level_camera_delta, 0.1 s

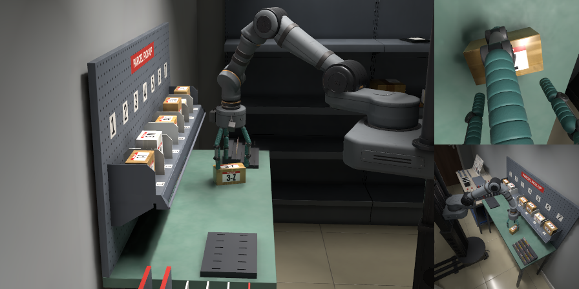R 41 630 1894, -1 100 5, 73 -3 68, 99. Camera 706, 0 29 96, 100 1 0

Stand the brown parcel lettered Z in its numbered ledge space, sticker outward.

R499520501500500500500
